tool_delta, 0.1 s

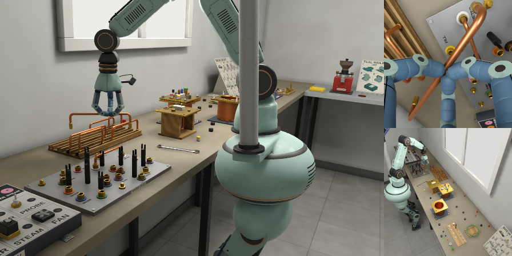R -268 300 1132, 0 100 1, 12 1 -99, 1, tips 0 -13 131, 5 3 132, -6 4 132. Base. Camera 1306, 1 28 96, 100 -5 0

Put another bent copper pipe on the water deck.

R528544498500500530507t500516488i480487477m520488479
